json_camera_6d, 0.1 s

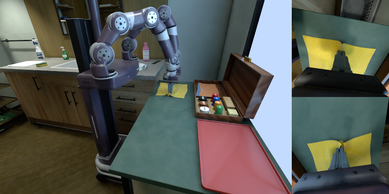R 170 -38 964, 5 89 46, -95 -10 28, 3. L 222 -115 1110, 3 89 46, 95 11 -28, 2. Base. Camera 431, -4 -89 -45
{"right": {"position": [0.170, -0.038, 0.964], "rotation": [-0.297, 0.448, -0.843, -0.954, -0.097, 0.285], "gripper": 0.003}, "left": {"position": [0.222, -0.115, 1.110], "rotation": [0.296, -0.442, 0.847, 0.955, 0.113, -0.275], "gripper": 0.002}, "base": [0.000, 0.000, 0.000]}

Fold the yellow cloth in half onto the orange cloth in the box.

{"right": {"position": [0.169, -0.048, 0.959], "rotation": [-0.298, 0.447, -0.843, -0.953, -0.095, 0.286], "gripper": 0.000}, "left": {"position": [0.221, -0.125, 1.104], "rotation": [0.297, -0.445, 0.845, 0.955, 0.114, -0.275], "gripper": 0.000}, "base": [0.000, 0.000, 0.000]}
